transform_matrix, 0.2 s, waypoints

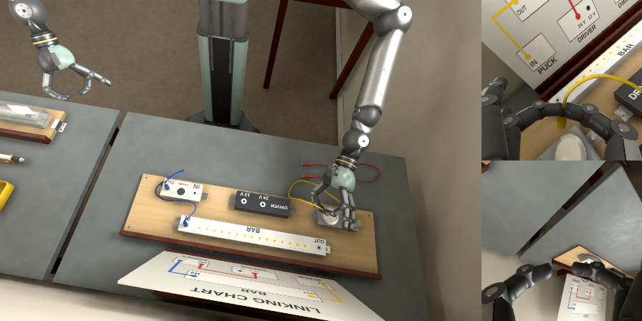R 477 -346 1064, 44 31 -84, -69 72 -10, 22, tips 0 -21 129, 23 103 129, 0 19 131, -23 103 129. L 681 449 981, 86 -25 -43, -47 -71 -52, 0, tips 0 11 128, 23 -78 145, 0 -5 130, -23 -77 145. Base. Camera 937 195 1722, -46 -2 -89, -16 99 6
right matrix: -0.571 -0.692 0.442 0.477 -0.624 0.716 0.314 -0.346 -0.533 -0.096 -0.840 1.064; gripper: 0.022; thumb: 0.000 -0.021 0.129; index: 0.023 0.103 0.129; middle: 0.000 0.019 0.131; ring: -0.023 0.103 0.129
left matrix: 0.175 -0.471 0.864 0.681 -0.657 -0.710 -0.254 0.449 0.734 -0.523 -0.434 0.981; gripper: 0.000; thumb: 0.000 0.011 0.128; index: 0.023 -0.078 0.145; middle: 0.000 -0.005 0.130; ring: -0.023 -0.077 0.145
base: 0.000 0.000 0.000

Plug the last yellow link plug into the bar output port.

right matrix: -0.571 -0.691 0.442 0.477 -0.623 0.716 0.314 -0.346 -0.534 -0.096 -0.840 1.064; gripper: 0.023; ring: -0.023 0.102 0.129
left matrix: 0.259 -0.297 0.919 0.714 -0.359 -0.913 -0.194 0.457 0.897 -0.280 -0.343 0.975; thumb: 0.000 -0.010 0.112; middle: 0.000 0.026 0.101
